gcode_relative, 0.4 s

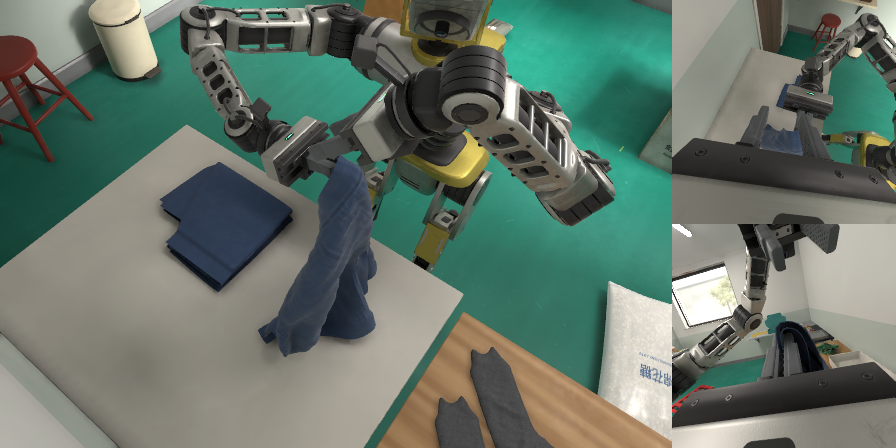R 433 68 487, -1 98 19, 100 1 0, 3. L 474 68 585, 16 -71 -68, -99 -12 -11, 42. Base. Camera 835 340 1052, -46 -33 -82, -60 80 2

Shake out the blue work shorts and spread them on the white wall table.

T1 G91 G1 X0.0 Y0.0 Z0.0 A0.0 B0.0 C0.0 S0.0
T2 G91 G1 X-0.3 Y-0.2 Z-0.4 A0.0 B0.0 C0.0 S54.6
